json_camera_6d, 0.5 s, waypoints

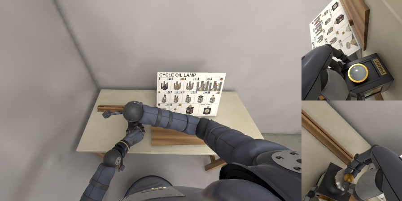R -96 84 636, -1 63 78, -14 -77 62, 12, tips 14 31 124, 24 60 125, 7 58 126, -10 43 56, -22 42 51. L -90 166 682, -17 -40 90, -98 15 -12, 44, tips 14 -7 124, 14 -89 125, 6 -45 63, -10 -43 56, -22 -41 51. Camera 707, 0 -63 -78
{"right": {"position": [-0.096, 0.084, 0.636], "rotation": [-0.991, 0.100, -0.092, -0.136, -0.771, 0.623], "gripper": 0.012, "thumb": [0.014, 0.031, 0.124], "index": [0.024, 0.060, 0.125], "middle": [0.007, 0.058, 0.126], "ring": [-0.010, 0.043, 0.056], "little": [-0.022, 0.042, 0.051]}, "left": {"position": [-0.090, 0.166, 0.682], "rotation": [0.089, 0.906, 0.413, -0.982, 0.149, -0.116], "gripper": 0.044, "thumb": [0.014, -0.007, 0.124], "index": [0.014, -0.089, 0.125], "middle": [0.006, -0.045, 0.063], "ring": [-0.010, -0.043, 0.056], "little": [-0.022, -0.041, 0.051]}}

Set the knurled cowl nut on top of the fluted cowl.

{"right": {"position": [-0.094, 0.084, 0.636], "rotation": [-0.376, 0.721, -0.582, -0.927, -0.295, 0.233], "gripper": 0.017, "thumb": [0.014, 0.030, 0.124], "index": [0.024, 0.062, 0.125], "middle": [0.007, 0.060, 0.125], "ring": [-0.011, 0.042, 0.056], "little": [-0.022, 0.042, 0.051]}, "left": {"position": [-0.089, 0.167, 0.683], "rotation": [0.087, 0.907, 0.411, -0.982, 0.147, -0.117], "gripper": 0.029, "thumb": [0.016, -0.029, 0.123], "index": [0.016, -0.069, 0.125], "middle": [0.006, -0.045, 0.063], "ring": [-0.011, -0.042, 0.056], "little": [-0.021, -0.041, 0.051]}}
